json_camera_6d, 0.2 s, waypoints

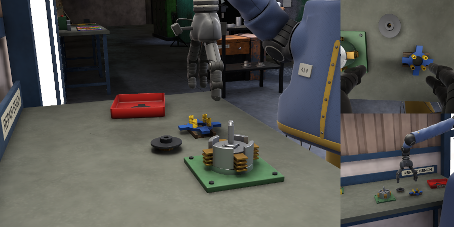R 89 -69 992, 3 97 26, -21 -24 95, 129, tips 0 -77 177, 15 75 178, -15 74 178. Base. Camera 347, -4 -96 -27
{"arm": {"position": [0.089, -0.069, 0.992], "rotation": [-0.977, 0.079, -0.196, -0.210, -0.244, 0.947], "gripper": 0.129, "thumb": [0.000, -0.077, 0.177], "index": [0.015, 0.075, 0.178], "middle": [-0.015, 0.074, 0.178]}, "base": [0.000, 0.000, 0.000]}

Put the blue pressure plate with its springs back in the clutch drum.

{"arm": {"position": [0.081, -0.061, 1.047], "rotation": [-0.978, 0.081, -0.191, -0.205, -0.251, 0.946], "gripper": 0.130, "thumb": [0.000, -0.078, 0.176], "index": [0.015, 0.075, 0.178], "middle": [-0.015, 0.074, 0.178]}, "base": [0.000, 0.000, 0.000]}
